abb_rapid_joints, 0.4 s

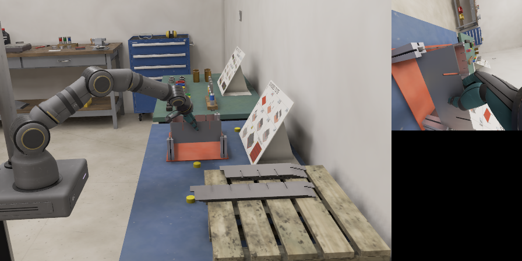R joints -29 53 4 62 -138 -30 76, 581 392 920, 49 6 -87, -8 100 3, 0, tips 13 34 104, 20 45 105, 5 44 105. Torso joints 531. Base. Camera 529 -1195 1444, 3 95 -32, 100 -4 -3
MoveAbsJ [-29.3,52.7,3.9,61.8,-137.8,-29.9,75.7], vmax, fine, tool0;
g_MoveTo 0.0;
Set_thumb [13.4,33.6,104.3];
Set_index [19.9,44.8,105.1];
Set_middle [5.4,43.9,105.5];
Set_torso [531.4];
Set_base [0.0,0.0,0.0];

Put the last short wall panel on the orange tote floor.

MoveAbsJ [-28.0,56.4,6.3,62.2,-135.6,-26.4,70.9], vmax, fine, tool0;
Set_thumb [14.2,47.3,99.5];
Set_index [18.7,38.0,103.3];
Set_middle [4.7,36.7,101.9];
Set_base [0.0,0.2,0.0];
